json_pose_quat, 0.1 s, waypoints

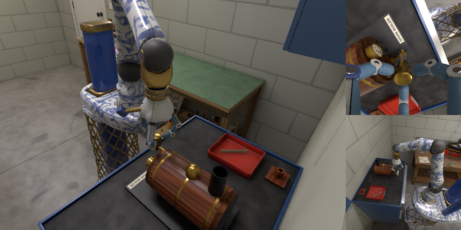R 428 -213 137, 0 1 -100, -49 87 1, 35, tips 0 -26 132, 22 13 133, -22 13 133. Base. Camera 745 -538 540, -52 64 -57, 76 65 5
{"arm": {"position": [0.428, -0.213, 0.137], "rotation": [0.000, 0.251, -0.968, -0.003], "gripper": 0.035, "thumb": [0.000, -0.026, 0.132], "index": [0.022, 0.013, 0.133], "middle": [-0.022, 0.013, 0.133]}, "base": [0.000, 0.000, 0.000]}

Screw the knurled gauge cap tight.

{"arm": {"position": [0.427, -0.213, 0.138], "rotation": [0.000, 0.327, -0.945, -0.002], "gripper": 0.036, "index": [0.023, 0.013, 0.132], "middle": [-0.022, 0.014, 0.133]}, "base": [0.001, -0.001, 0.000]}
